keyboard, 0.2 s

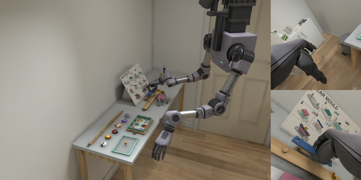R 134 963 1986, -22 97 9, -89 -23 39, 19, tips 14 25 124, 22 59 125, 5 59 125, -12 42 56, -28 40 51. L 130 931 1093, -2 100 0, 65 1 76, 96, tips 15 12 123, 26 -105 124, 5 -106 125, -16 -106 122, -40 -102 103. Base. Camera 1048, -1 43 90, 100 2 0

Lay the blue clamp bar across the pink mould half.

R> d42 r12 s19 q1 x15
